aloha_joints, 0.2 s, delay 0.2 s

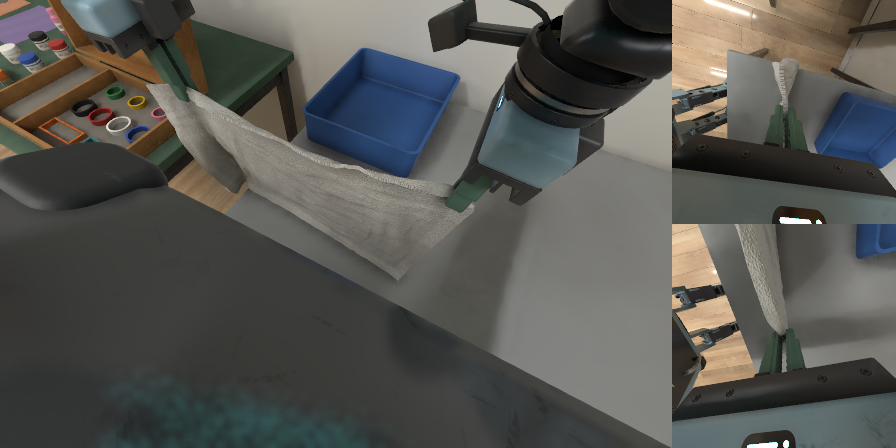R joints 134 19 -86 111 110 -88 2, 382 -8 274, 0 9 -100, 100 1 0, 8. L joints 135 81 -84 121 -74 106 -46, 375 392 278, 4 -5 -100, 100 1 4, 5. Torso joints 415. Base. Head 29 60. Camera 168 32 505, 44 24 -87, 48 -88 0
[2.355, 1.415, -1.474, 2.116, -1.287, 1.845, -0.809, 0.04, 2.347, 0.335, -1.498, 1.932, 1.915, -1.542, 0.041, 0.07, 0.415, 0.000, 0.000, 0.000, 0.498, 1.051]

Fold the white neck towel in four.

[2.378, 1.418, -1.443, 2.118, -1.250, 1.886, -0.795, 0.02, 2.371, 0.335, -1.470, 1.941, 1.950, -1.562, 0.060, 0.07, 0.415, 0.000, 0.000, 0.000, 0.495, 1.050]
